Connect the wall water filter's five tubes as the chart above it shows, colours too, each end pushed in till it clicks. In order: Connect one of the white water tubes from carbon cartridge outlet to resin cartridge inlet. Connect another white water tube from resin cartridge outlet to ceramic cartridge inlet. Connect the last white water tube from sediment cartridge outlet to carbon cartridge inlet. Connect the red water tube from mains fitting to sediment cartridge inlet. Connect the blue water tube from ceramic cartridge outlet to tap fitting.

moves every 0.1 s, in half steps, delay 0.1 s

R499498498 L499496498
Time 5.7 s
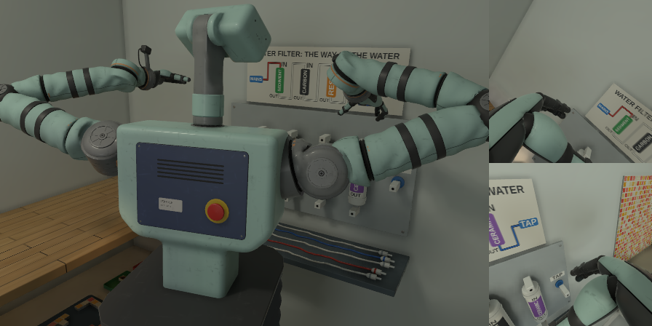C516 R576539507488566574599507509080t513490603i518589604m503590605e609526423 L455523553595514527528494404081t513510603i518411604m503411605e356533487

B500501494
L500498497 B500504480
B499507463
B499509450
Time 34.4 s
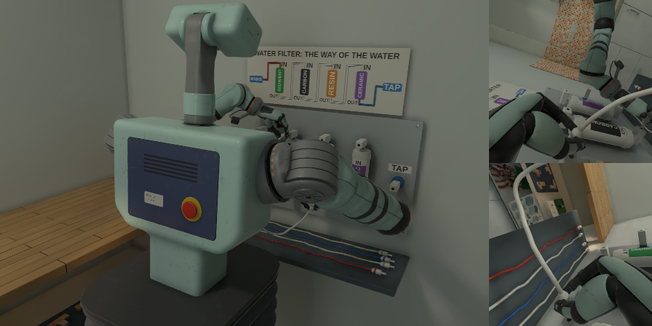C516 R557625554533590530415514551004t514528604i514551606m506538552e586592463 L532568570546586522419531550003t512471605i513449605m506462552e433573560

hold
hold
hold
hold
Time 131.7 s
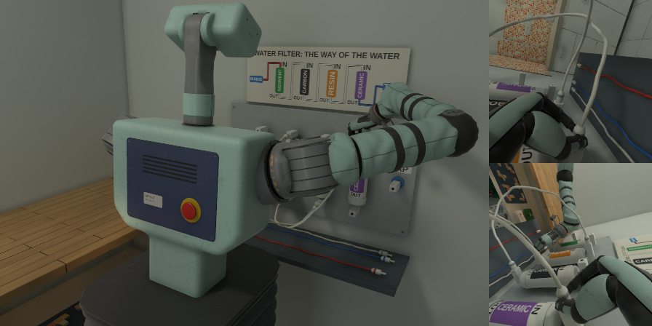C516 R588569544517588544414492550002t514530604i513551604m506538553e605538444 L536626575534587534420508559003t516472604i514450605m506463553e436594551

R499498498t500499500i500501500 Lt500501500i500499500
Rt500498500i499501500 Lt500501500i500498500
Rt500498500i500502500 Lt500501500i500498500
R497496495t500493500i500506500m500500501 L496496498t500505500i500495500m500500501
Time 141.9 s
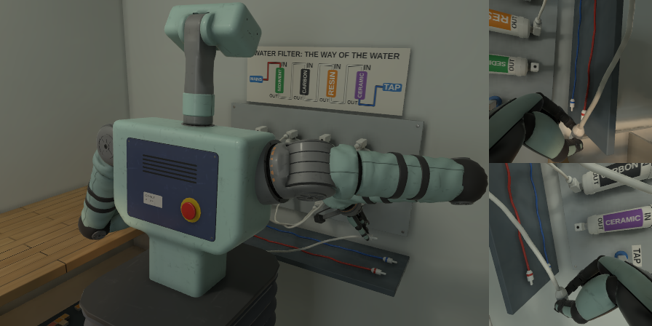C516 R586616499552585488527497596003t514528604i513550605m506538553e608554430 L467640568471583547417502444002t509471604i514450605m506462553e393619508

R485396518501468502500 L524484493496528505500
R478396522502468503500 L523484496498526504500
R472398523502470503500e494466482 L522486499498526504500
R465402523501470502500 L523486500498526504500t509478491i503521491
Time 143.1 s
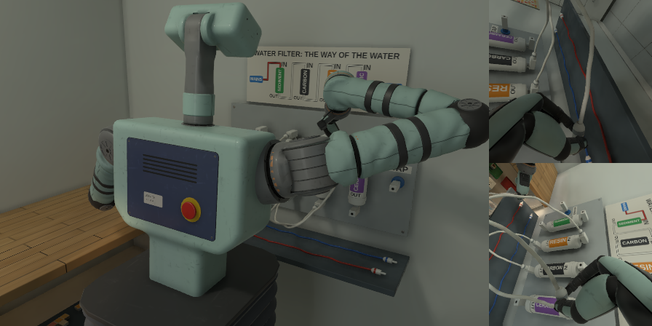C516 R562558519542588524457496590003t514528604i513550605m506538553e604531436 L485632569494584554400491503004t515473604i513450605m506462552e396605532

R475484549502464503500 L535482508496532505500t501476490i504522490
R483502551502464503500 L536482509497532502500t502474488i505524488
R491516552504464502500 L534484510498530504500t502471486i505527486
R493524552504464502500 L534484515496530505500i505527486
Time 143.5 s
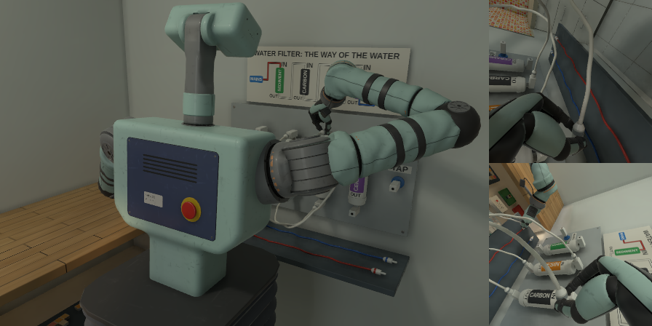C516 R557556531532588535434494575003t514528604i513550605m506538553e604537445 L493629571504586552404489526003t514472604i513450605m506462553e401599541

R497528555502464503500 L536486523496532505500t501478491i504521491
R502532559502466503500 L536488530498530504500t502477490i504522490
R505532560503474501500 L535490537498522501500t502474488i505525488
R506530554503484501500 L533490541498512501500t503472486i506527486
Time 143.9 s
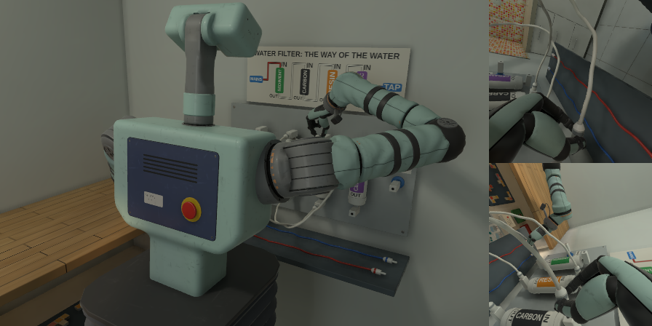C516 R557563544519589542417492555003t514528604i513550605m506538553e602547455 L502627577512587548413486547003t514472604i513450605m506462553e410594548

R503524542 L525492534498506501500
R503514529 L518496524t503472486
R503504512 L509496511
L501496502t501479491i504522490m500500499
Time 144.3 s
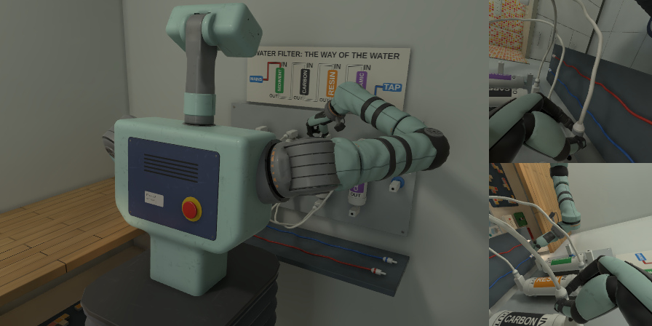C516 R558568554517588544415491551003t514528604i513550605m506538553e600551461 L507626585514588546415486551003t513471604i513449605m506462553e416593550

Lt500486495i503515494
R498498497 Lt499488496i502513496
hold
hold
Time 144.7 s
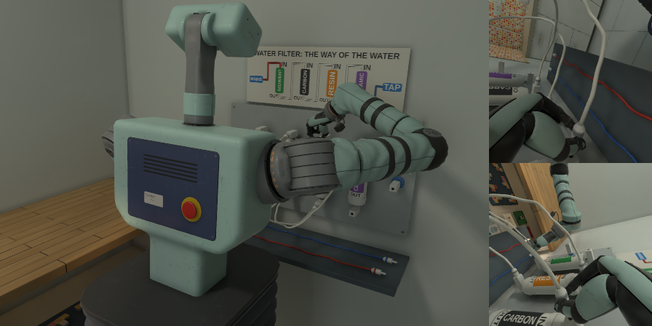C516 R558568554517588544415491551003t514528604i513550605m506538553e600551461 L507626585514588546415486551004t512472604i514449605m506462552e416593550

hold
hold
R501496502502496499500 L501496502500502500500
R504496507502492499500 L503498505500506500500
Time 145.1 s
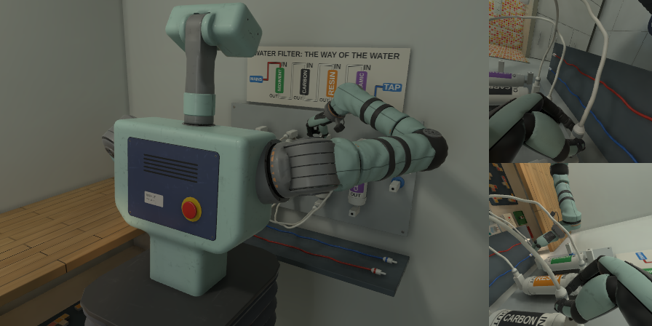C516 R558568554517588544415491551003t514528604i513550605m506538553e600552461 L507626585514588546415486551004t511473604i513449605m506462552e417593550

R504496507502490499500 L504498507498506501500
R503496505502490499500 L504498507498506501500t503486496m500500501
R504496507 L504498507
R504498507500498500500 L504496507501502502500
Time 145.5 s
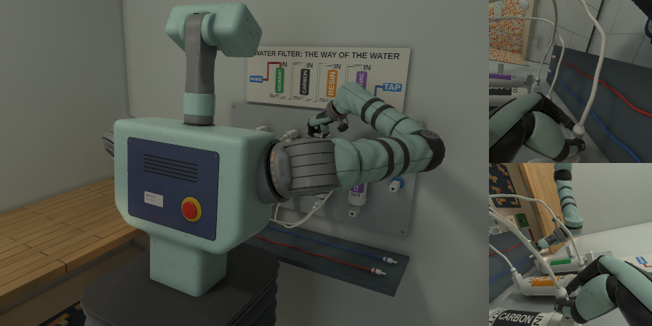C516 R559568556514587546411491545003t514528604i513550605m506538553e599553463 L508627587515588545418486555004t511473604i513449605m506462552e419592551

R504498507 L504496507
R504496507 L505496509500500500500
R505496509 L505496509
R506498510 L505498509t501485494i503515494
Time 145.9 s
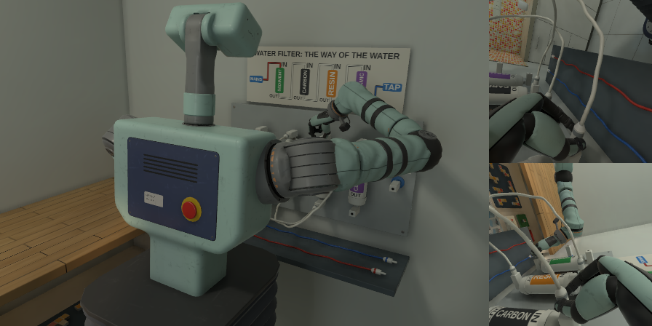C516 R560568558514588546411491544003t514528604i513550605m506538553e598553464 L509626589515588545418486556004t513472604i513449605m506462553e421591552

Lt500482493i503518492
R506500506t500528486 Lt501480492i504521491
L503498505t501477490i504523489
Lt501474488i505525487
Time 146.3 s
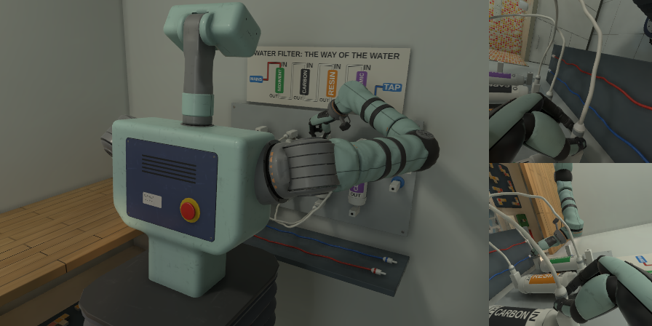C516 R560568558514588546411491544003t515528604i513550605m506538553e598553465 L510626589515588545418486556003t513472604i513450605m506462553e422591552

Lt502472486i506527485
hold
hold
R505500504 L501500506
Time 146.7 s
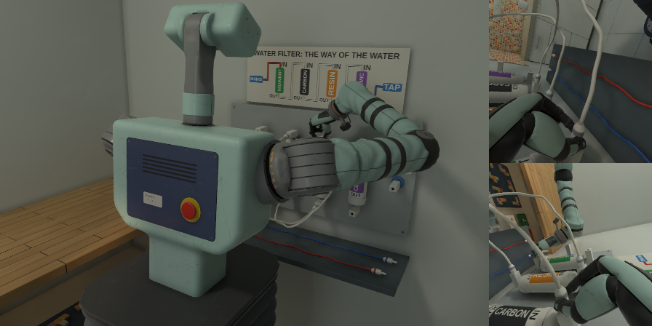C516 R561568559514588546411491544002t515528604i513550605m506538553e598553465 L510626590515588545418486556003t513472604i513450605m506462553e422591552

R508502507t501531484i507469482 L502500511t503469484i507530483
R510504510502500503500t501532483i507468481 L504498511502500503500t503468483i507531482
R511504512504500507500 L506500515505500509500
R513504511509502516500 L506500515509498516500
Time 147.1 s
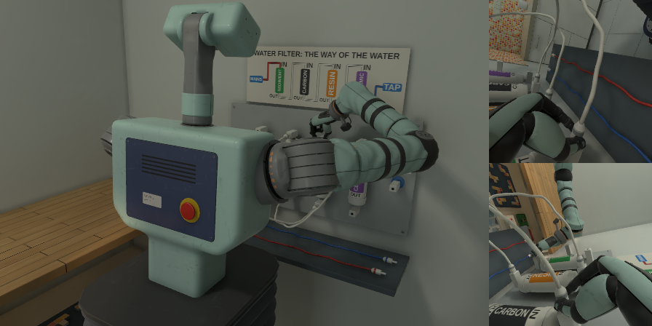C516 R561568559513587547411490544002t515529604i513550605m506538553e598554465 L510626590515588545418485556002t513471604i513450605m506462553e423591552

R514506513515502521500 L508500514513498522500
R514506513515500521500 L510500513514500524500
R514506513511500519500 L508500514513500518500
R509504516501502502500 L504500514501500502500
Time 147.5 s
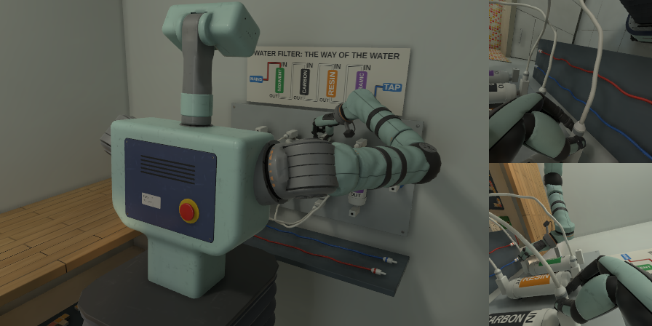C516 R562568559502584554413474542002t515529604i513550605m506538553e599560462 L510626591502585552422469554002t513471604i513450605m506462553e428588554

R504502514490502483500 L501500513490500483500
R503504512485500474500 L499500514485498474500
R503504512483500475500 L500500512485498474500
R501500506488502484500 L500500504491500484500
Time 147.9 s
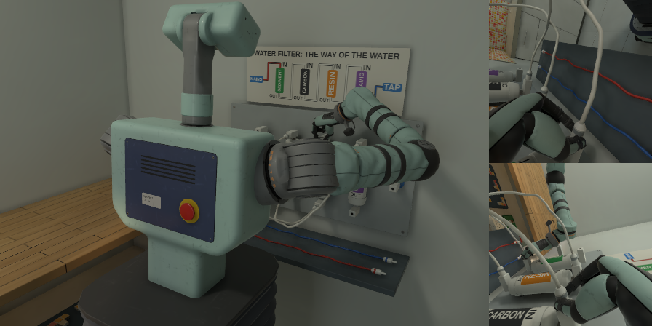C516 R562568560510586550411485543002t515529604i513550605m506538553e597555466 L511626592511588547419480555002t513471604i513450605m506462553e425590553

R497498499 L498498497496500493500
R499498498 L500498496
hold
L501496497
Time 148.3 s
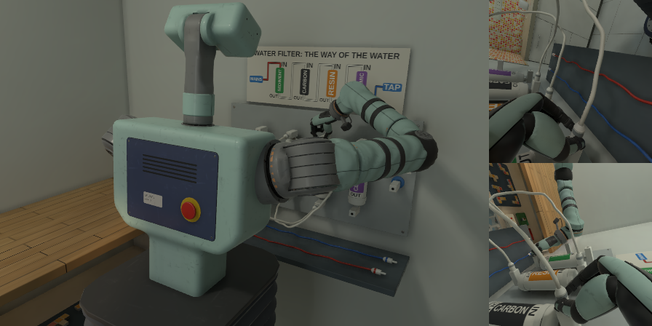C516 R562568560514588546411491545002t514529604i513550605m506538553e598553466 L510627591515588544418486556003t512471604i513450605m506462553e423591553

hold
Rt500525489i505474487 Lt502475489i505525488
R498498497t500509497i502491497 L500496496t500491497i501509497
R497498495t500499500i500501500 L499496494t500501500i500499500
L499496494t500501500i500499500
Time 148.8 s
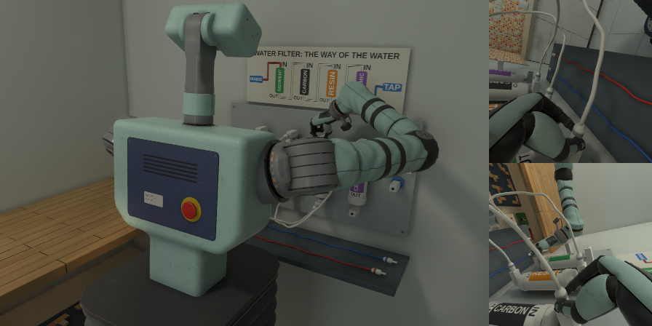C516 R561568560514587546411491545004t514527604i514550605m506538553e598553465 L510627591515588544418486556004t511473604i513449605m506462553e423591552

Rt500499500i499502500 Lt501501500i500498500
Rt501499500i500502500 Lt501501500i500498500
R497494495t501494500i500505500m500500501 L497496495t501505500i500494500m500500501
R497486488t500488500i500511500m500500502 L494486490t501512500i500489500m500500502e498504497
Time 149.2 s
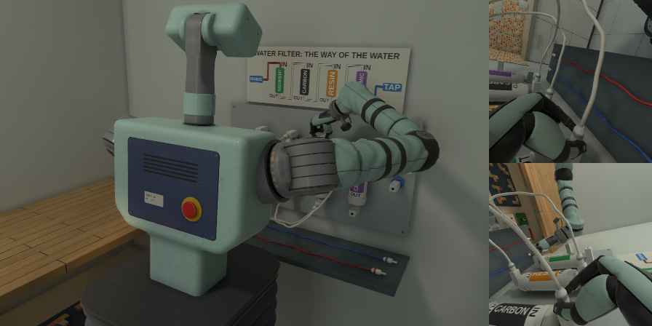C516 R561568559514587546411491545008t514525604i513554605m506538553e598553465 L510626590515588544418486556009t512476604i513446605m506462553e422591552

R498476476t499486500i500513500m500498506 L488476484500498500500t501514500i500487500m500502506
R501468462500508500500t499491500m499499507 L480474477502492499500t501509500i500491500m499501507
R509466451499516498500m499499506 L471474473502486499500m499501506
R519470441499524498500m499501504 L461480476502476499500m500499504
